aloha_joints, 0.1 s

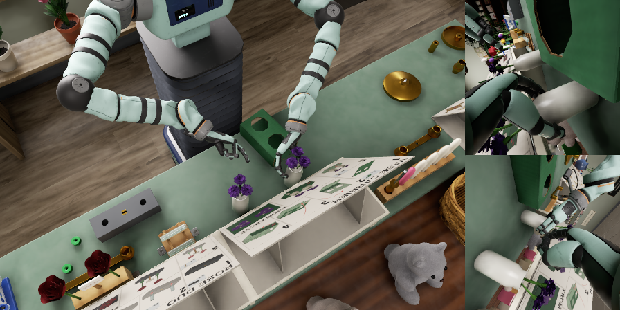R joints 80 60 -103 116 1 -51 54, 537 -138 990, 84 -20 -50, 24 97 0, 0, tips 28 65 79, 24 93 102, 5 34 54. L joints 69 37 -82 77 21 -14 -1, 627 30 941, 84 -4 -55, 5 100 0, 58, tips 13 -2 105, 17 -74 106, 4 -71 105. Torso joints 316. Base. Camera 969 -357 1962, -42 22 -88, 50 87 -2
[1.201, 0.646, -1.437, 1.351, 0.370, -0.238, -0.021, 0.72, 0.013, -0.002, 0.105, 0.017, -0.074, 0.106, 0.004, -0.071, 0.105, 1.403, 1.043, -1.792, 2.024, 0.026, -0.888, 0.941, 0.00, 0.028, 0.065, 0.079, 0.024, 0.093, 0.102, 0.005, 0.034, 0.054, 0.316, 0.000, 0.000, 0.000]

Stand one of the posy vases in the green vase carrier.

[1.203, 0.647, -1.439, 1.351, 0.371, -0.239, -0.021, 0.65, 0.013, -0.003, 0.105, 0.017, -0.070, 0.106, 0.004, -0.066, 0.105, 1.403, 1.043, -1.791, 2.024, 0.024, -0.888, 0.942, 0.00, 0.028, 0.065, 0.079, 0.023, 0.092, 0.103, 0.005, 0.034, 0.054, 0.316, 0.000, 0.000, 0.000]
